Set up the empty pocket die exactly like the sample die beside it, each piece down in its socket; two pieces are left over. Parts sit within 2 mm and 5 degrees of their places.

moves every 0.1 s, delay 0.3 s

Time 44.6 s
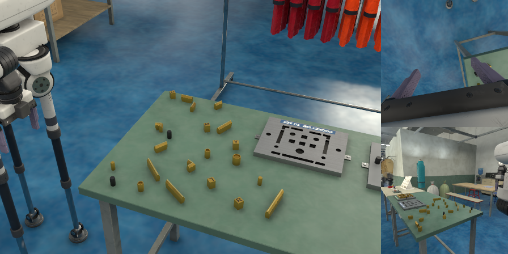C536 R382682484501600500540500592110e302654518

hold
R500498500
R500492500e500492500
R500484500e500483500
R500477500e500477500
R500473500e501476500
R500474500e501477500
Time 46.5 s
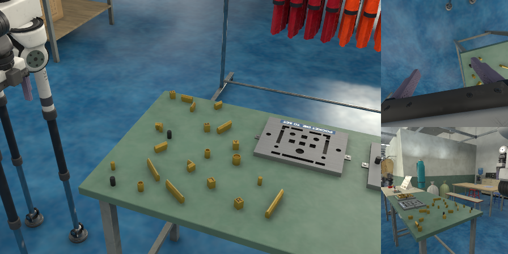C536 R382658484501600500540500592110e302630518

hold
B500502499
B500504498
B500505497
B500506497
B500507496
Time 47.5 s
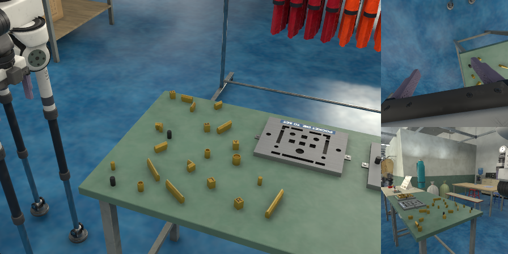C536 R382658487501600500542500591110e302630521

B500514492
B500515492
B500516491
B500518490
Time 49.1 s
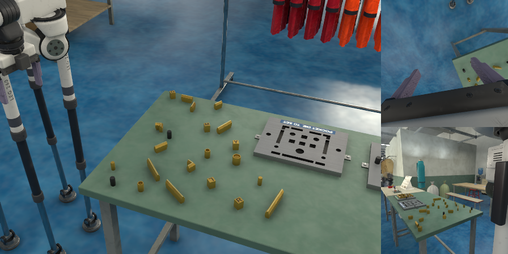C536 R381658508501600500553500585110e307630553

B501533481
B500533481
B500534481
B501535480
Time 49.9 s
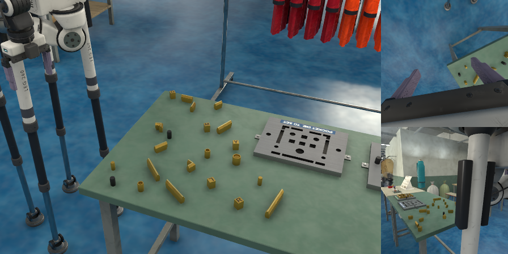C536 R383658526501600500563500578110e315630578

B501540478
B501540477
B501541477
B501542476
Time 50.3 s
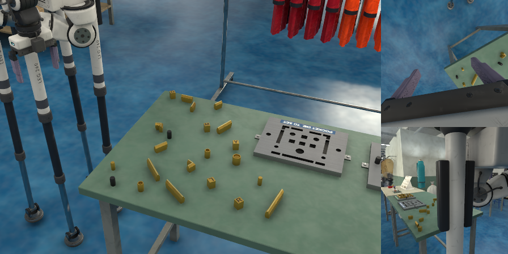C536 R385658536501600500567500574110e320630593

B500542476
B500543476
B501544475
B501544475
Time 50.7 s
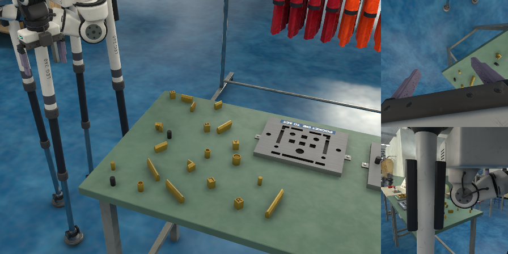C536 R388658546501600499572500569110e327630608

B501544475
B501545475
B501546474
B501546474
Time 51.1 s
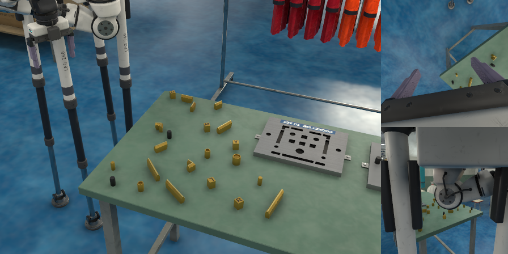C536 R392658558501600499577500563110e336630623

B501546474
B501547473
B501547473
B501547473
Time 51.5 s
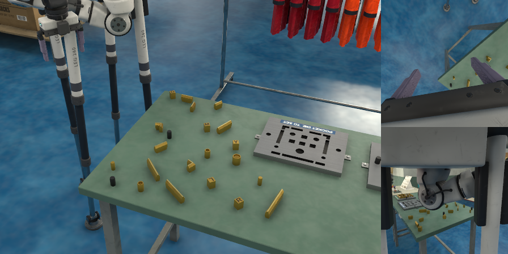C536 R397658569500600499582500557110e346630639

B501548473
B501548473
B501548473
B501548473
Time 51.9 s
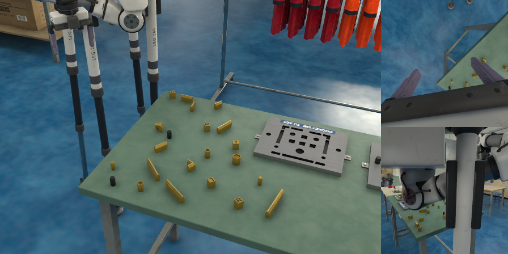C536 R402658580500600499586500550110e358630654

B501548473
B501548473
B501548473
B501548473
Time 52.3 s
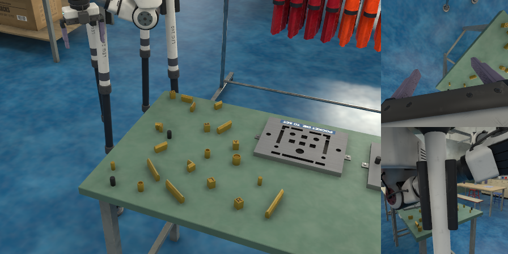C536 R409658591500600499590500543110e371630668

B501548473
B501548473
B501548473
B501548473
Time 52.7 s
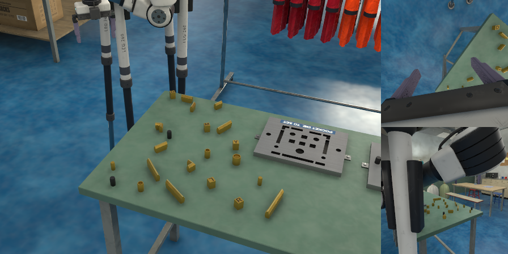C536 R417658601500600499593500536110e385630681

B501548473
B501547473
B501547473
B501546474
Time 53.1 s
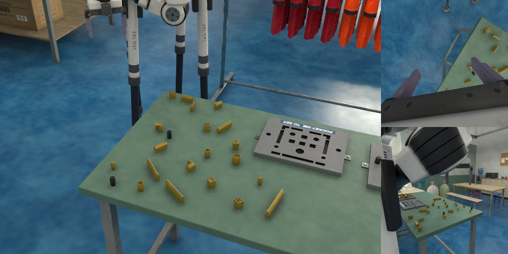C536 R426658611500600499596500528110e400630693

B501546474
B501546474
B500546474
B500545475
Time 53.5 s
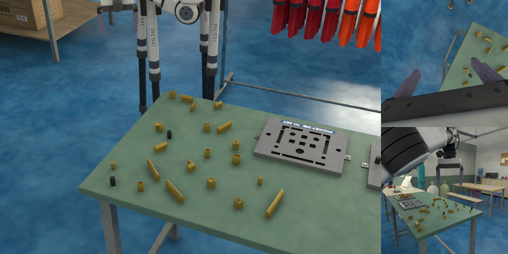C536 R435658619500600499598500520110e416630703

B501544475
B501544475
B501543475
B501543476
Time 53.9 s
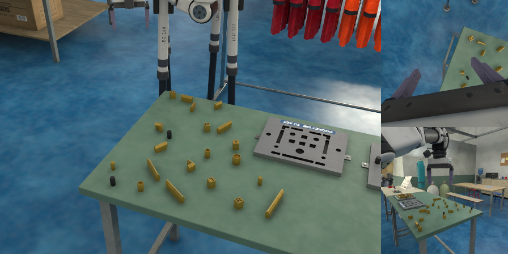C536 R444658627500600499599500513110e432630712

B501542477
B501542477
B500541477
B500540477
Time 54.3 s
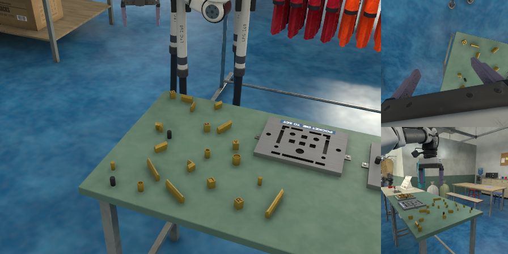C536 R454658633500600499600500506110e447630719

B501539478
B501538478
B501537479
B500537479
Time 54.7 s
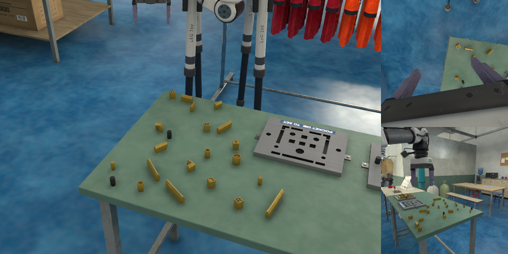C536 R463658639500600499600500499110e462630725

B500536480
B500535480
B501534481
B501533481
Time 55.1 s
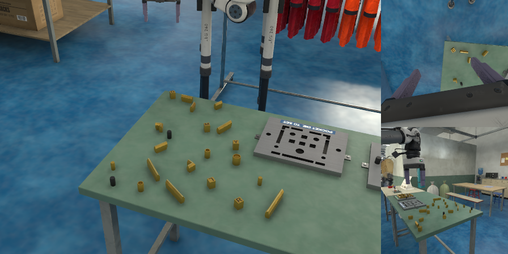C536 R472658644500600499600500493110e477630730

B501532482
B500531482
B500530483
B500529484
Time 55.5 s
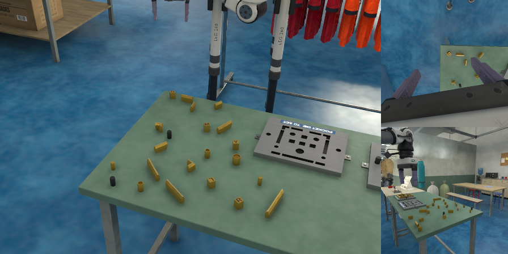C536 R480658647500600499599500487110e489630733

B500528484
B500527485
B500526486
B501525486
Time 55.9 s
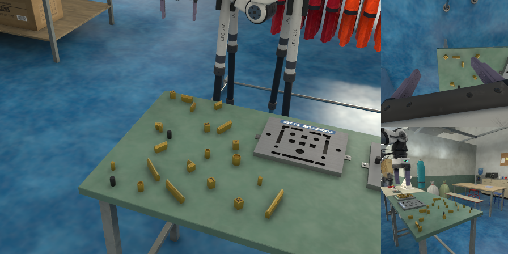C536 R487658650500600499598500482110e501630735

B501523486
B500522487
B500521489
B500520489
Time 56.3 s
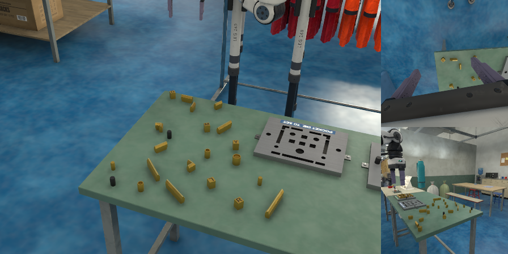C536 R493658652500600499598500478110e511630736

B500518490
B500517490
B500516491
B500515491
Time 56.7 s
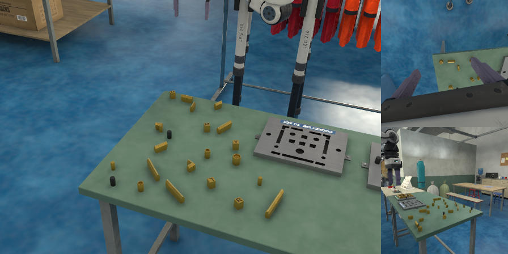C536 R499658653500600499597500475110e519630737

B500514492
B500512493
B500511494
B500509495
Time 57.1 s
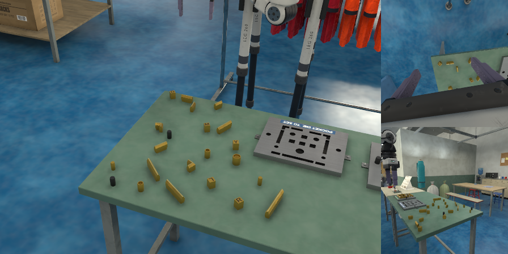C536 R502658654500600499596500472110e525630738

B500508496
B500507496
B500506497
B500504498
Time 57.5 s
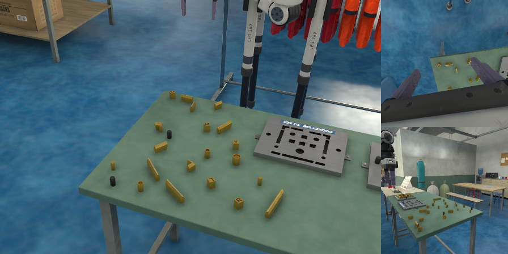C536 R505658655500600499596500471110e529630738

B500503498
hold
hold
hold
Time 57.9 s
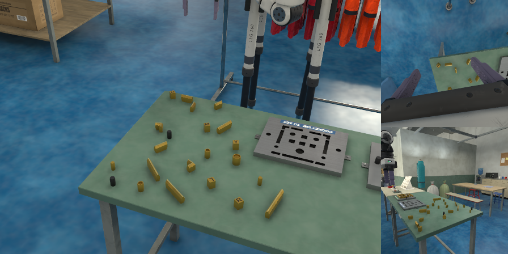C536 R506658655500600499595500470110e531630738

R506502495500496500500
R515503488500492500500
R524505480500487500500
R532507473500482500500e488500484
R542510465500477500500e485497476
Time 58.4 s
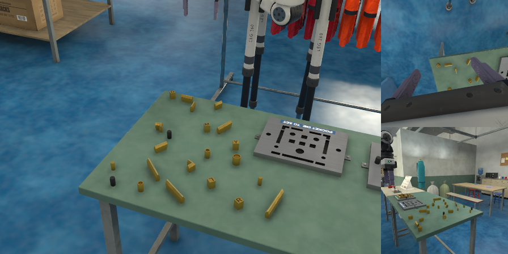C536 R508659654500600499596500474110e530630737

R550511460500473500500e481497467
R553512457500471499500e478498458
R553512457500471499500e478497451
R552513457500471499500e480497445
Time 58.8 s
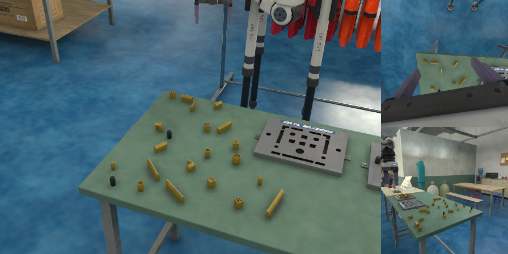C536 R524662641499600499600501502110e523629726

R552513456500471500500e484495438
R553513456500471500500e488496434
R553512456499471499500e493497431
R552512456499471499500e499498428
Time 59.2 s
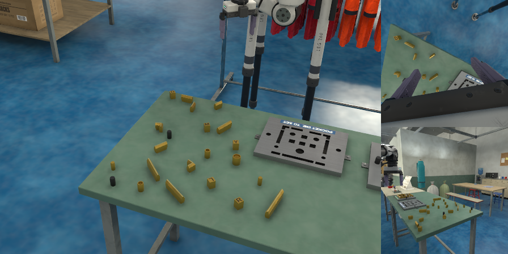C536 R546667623500600500590500544110e515627703

R552513456500471500500e505499426
R552514456500471500500e512502426
R553514456499471499500e518504428
R552513455499471499500e523507430
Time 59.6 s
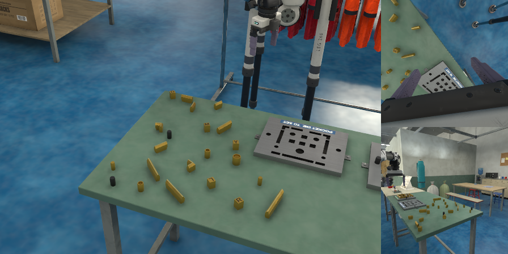C536 R569673605500600500563500578110e515626672

R552514455499471500500e529509432
R552515456499471500500e534512436
R552515456499472500500e538513441
R552515455499472499500e542515445
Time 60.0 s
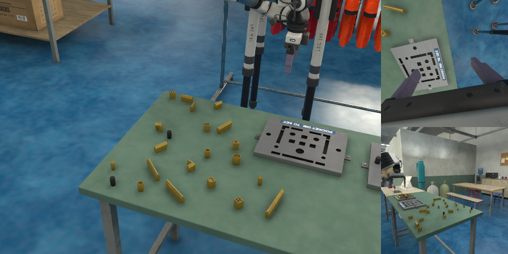C536 R592678587500600501525499597110e525628642

R552516455499471499500e547515449
R552517455499471500500e550516454
R551518456499472500500e553517459
R551518456499472500500e555519464
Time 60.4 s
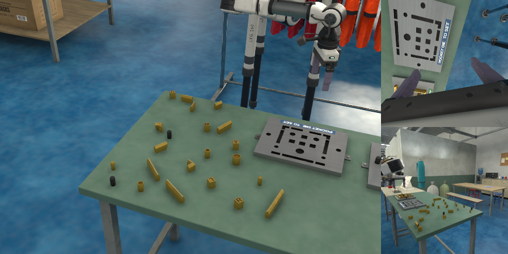C536 R615685569500600501483500598110e543634618

R551519455499471500500e559518469
R551521456499472500500e562519474
R550522457499473500500e566520479
R545524460499475500500e564519486
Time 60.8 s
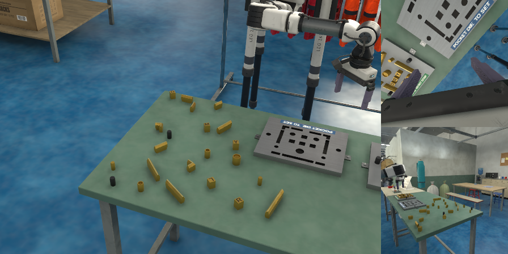C536 R637692551500600501443499583110e567642602

R539524465499478500500e560517493
R530523472498483499500
R521522479498488500500
R511518487499493500500
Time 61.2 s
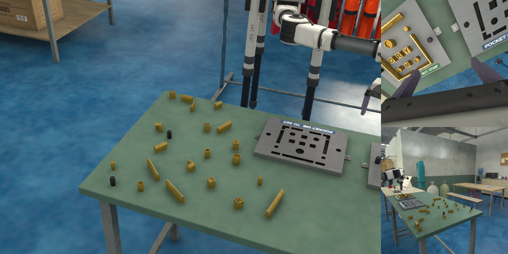C536 R658702534500600501416499555110e595650596

R505513493499497500500
R500507497499499500500
R499502499
hold
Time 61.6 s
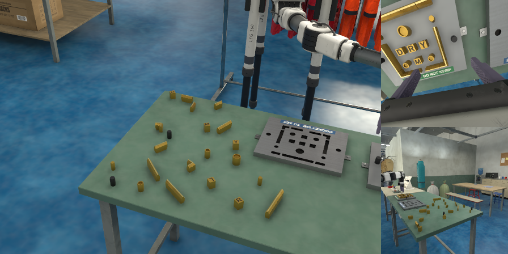C536 R667710527500600501409500541110e607655596

hold
hold
R492500502500502500460
R482501504500503500460
R469501507500505500460e460497499
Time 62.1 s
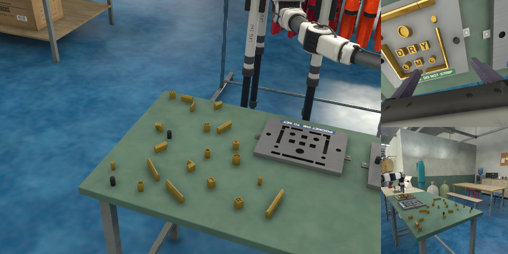C536 R667712527500600500408500540110e607655596

R459502510500507500500e450496501
R447502513501509500460e439496507
R438503515501510499460e434498511
R432503516501511500471e435496516
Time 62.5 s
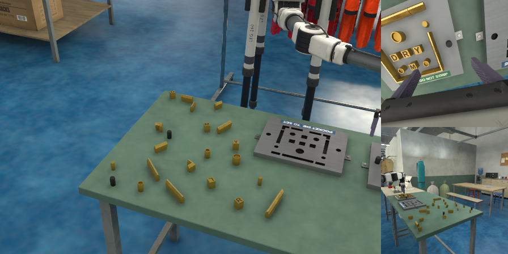C536 R657712529500600499411500546099e591654595

R432502517501511500500e438497521
R432502517501512500500e443497524
R432503517501512500500e446500527
R432503516501511500500e450501530
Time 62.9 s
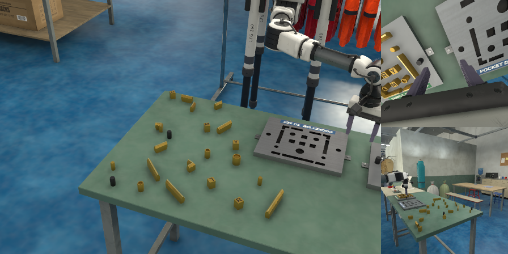C536 R631713535500600499419500559052e564653602

R433503516501511500500e455498532
R432503516501511500500e459498533
R433502517500511500500e462500534
R433503517500512500500e465501536
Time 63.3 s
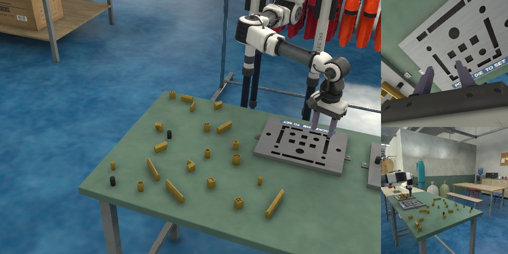C536 R602714541500600500430501571048e542652614

R433504516500512501500e470501535
R433503516501511501500e474501534
R433503516501511500500e477501533
R433504516500511500500e479502534
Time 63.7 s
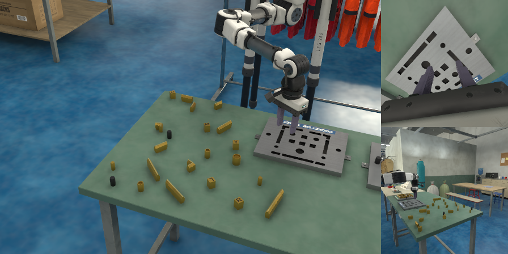C536 R573715548500600499443501582048e526653630

R433504516500511500500e483501530
R433504516500511500500e486502526
R433504516500512501500e488503525
R433505516500512501500e490506522
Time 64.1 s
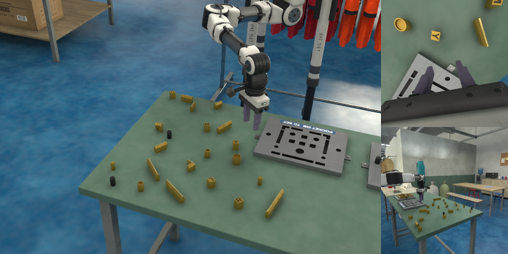C536 R544717555500600500457500590048e517653644

R432505516500511500500e493504516
R433505516500511500500e495503513
R434505516500511501500e496507508
R437506515500511501500e498507502
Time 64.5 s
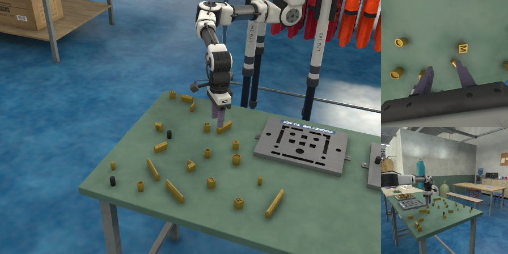C536 R515718561500600500474500597048e513655653

R441507514500510500500e501505498
R451507511500508500500
R461506508500506501500
R474507505500504501500
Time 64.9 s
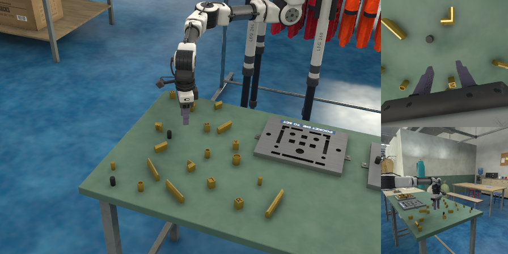C536 R487721568501600500490500599048e512658655

R484507504500503501500
R492505501
hold
hold
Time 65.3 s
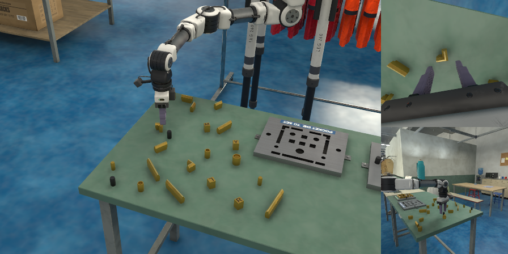C536 R472724571501600500498500600048e513661652

R501500500
hold
hold
R501502498500502500500
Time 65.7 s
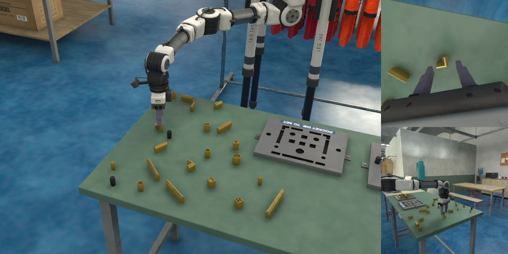C536 R471725571500600500499500600048e513661651

R502505496500504500500
R502511496500504500500
R501516498500503500500
R500515499
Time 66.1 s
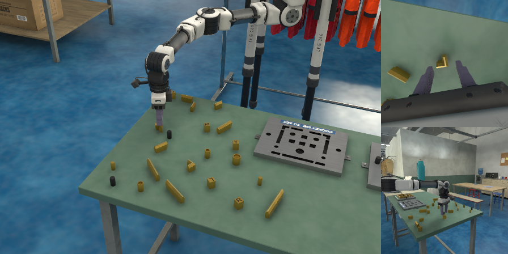C536 R471726571500600500501500600048e513662651

R500511500500501500460
R500507500500500500460
R500503500500500500460
R500501499500500500460
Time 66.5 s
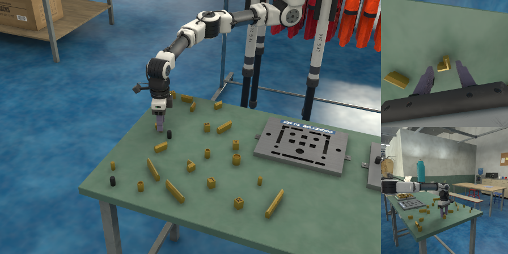C536 R471731570500600500504500600048e514665650

R500500500500500500468
R500500500
hold
hold
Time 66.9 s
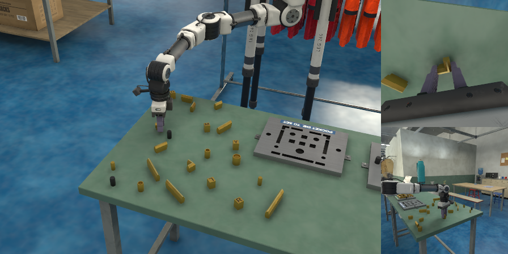C536 R471733570500600500505500600028e514666649

hold
R500493500
R501485500e499488503
R506473500500498500500
R514466500500496500500
R533467500500490500500
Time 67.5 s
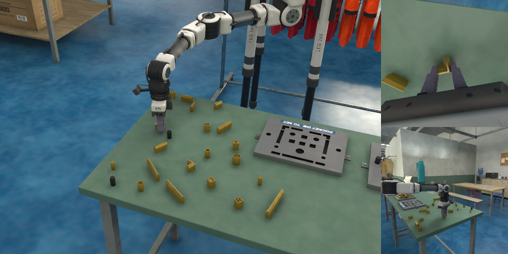C536 R472730570500600500504500600027e514663650

R551474501500484500500e493480525
R562485502500481500500e494484523
R566493501501480499500e497491515
R567499500501479499500e498498509
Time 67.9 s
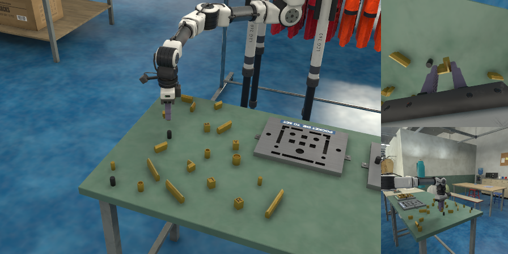C536 R485717570499600500490500600027e511655657

R568500500501479499500e499499504
R568501501500479499500e501496497
R568501501500479499500e502498494
R567500501500479499500e504499487
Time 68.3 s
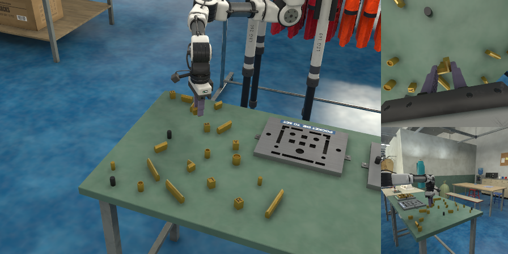C536 R513715570499600500461500592027e510653662

R568500500500479499500e505499484
R568500500500479499500e507500479
R567500500501479500500e509499475
R567501500501479500500e512500470
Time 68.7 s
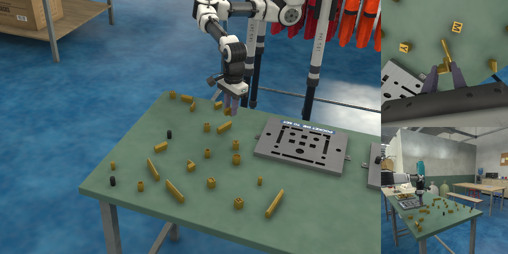C536 R541715571500600500435500576027e511651657

R566502500500480500500e514501468
R560506501500482499500e515504469
R551511501500484499500e515505472
R535519501500489499500
